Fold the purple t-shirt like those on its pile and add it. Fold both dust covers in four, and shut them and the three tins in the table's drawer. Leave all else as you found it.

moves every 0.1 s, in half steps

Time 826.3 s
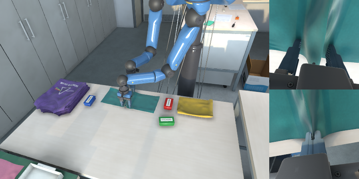C539 R478725516500600500406500534004e519677584 L465732482500600500594500465050e542674501

L502508501501500498503
hold
L502508501500500500490
L502508501500500500490
L502508501501500498490
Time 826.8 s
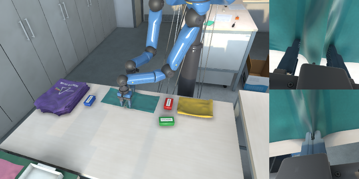C539 R478725516500600500406500534004e519677584 L465732482500600500594500465052e542674501

hold
L503510499500500500503
hold
L503508499501500498492
hold
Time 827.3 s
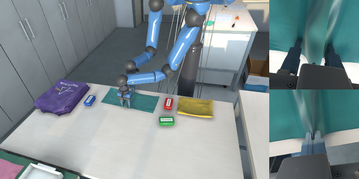C539 R478725516500600500406500534004e519677584 L464732482500600500594500465046e542673501

L502508501500500500491
L502510501500500500500
hold
L503508499501500498503
L503508499501500498494
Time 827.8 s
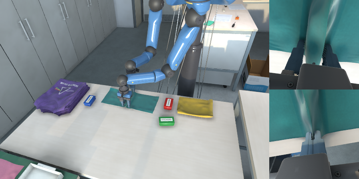C539 R478725516500600500406500534004e519677584 L465732482500600500594500465037e542673501

hold
L502510501
L502510501500500500490
hold
L503508499501500498503
